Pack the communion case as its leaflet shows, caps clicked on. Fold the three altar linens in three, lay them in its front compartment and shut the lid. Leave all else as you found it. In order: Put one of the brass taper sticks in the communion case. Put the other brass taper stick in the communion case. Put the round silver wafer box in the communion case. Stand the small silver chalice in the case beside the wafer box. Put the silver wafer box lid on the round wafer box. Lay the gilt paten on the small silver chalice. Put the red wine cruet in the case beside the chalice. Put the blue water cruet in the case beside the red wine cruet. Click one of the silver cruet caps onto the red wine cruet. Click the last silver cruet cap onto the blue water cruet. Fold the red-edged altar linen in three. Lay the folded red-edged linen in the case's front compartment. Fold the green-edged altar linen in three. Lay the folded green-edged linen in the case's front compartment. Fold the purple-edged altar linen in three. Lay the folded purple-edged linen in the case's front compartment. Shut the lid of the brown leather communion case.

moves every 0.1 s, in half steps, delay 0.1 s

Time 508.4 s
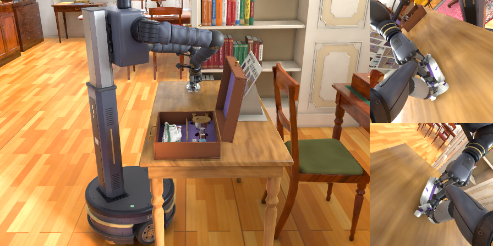C523 R511683819500600503500497600000t514534624i524547624m506548624r491541561l479540555e537593730 L511682845500600500500500600001t515466625i524451625m507449625r490457556l478458551e439623858

Rl500500498
Rr500501497l500501498
Rr500501498l500501498
hold
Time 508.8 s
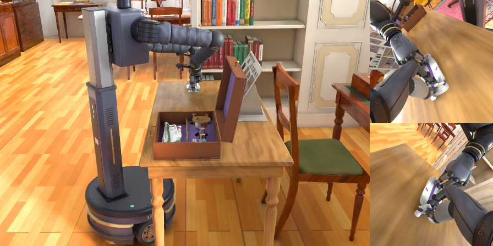C523 R511683819500600503500497600000t514534624i524546624m506548624r490541557l479541552e537593730 L511682845500600500500500600001t515466625i524451625m507449625r490457556l478458551e439623858

R500506498r500501499l500501499
R500504498 L500498502
R500498498r500501499 L500492502
R500488498r499501499 L500486500
R500478498 L500482500
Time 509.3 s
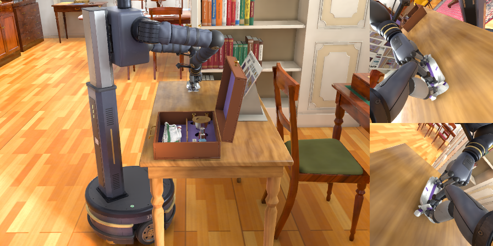C523 R511683819500600503500497600000t515535624i524547625m506548624r490542556l478542551e537592730 L511681845500600500500500600001t515466625i524451625m507449626r490457556l478458551e438622858

R500472498 L500478500
R500470500 L500476500
R500472500 L500476500
R500476500 L500480500
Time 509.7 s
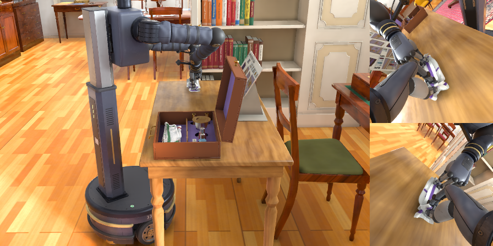C523 R511677819500600503500497600000t515535624i524547625m506548624r490543556l478542551e538588729 L511676845500600500500500600001t515466625i524451625m507449625r490457556l478458551e438621859

R500482498 L500486502
R500488498 L500490502
R500492500 L500494500
hold
